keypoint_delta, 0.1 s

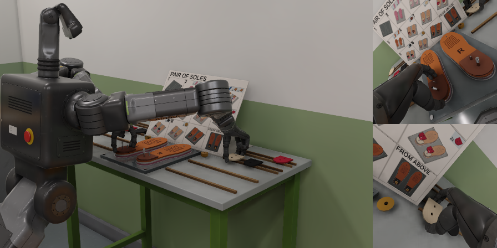R 171 564 1635, 0 100 0, 69 0 72, 62, tips 15 8 124, 23 85 126, 7 85 126, -10 40 66, -21 39 59. L -241 538 1679, 1 100 0, -70 1 -72, 66, tips 15 -7 124, 24 -88 126, 6 -88 126, -10 -43 56, -22 -41 51. Base. Camera 582, 0 26 97, 100 1 0

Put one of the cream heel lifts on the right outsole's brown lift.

R500500500512500512488500488t501516499i500493500m500493499r500500497l501500497 L500494500496500496505500505t500503500i500498500m500497500r500501502l500501501 B500500500
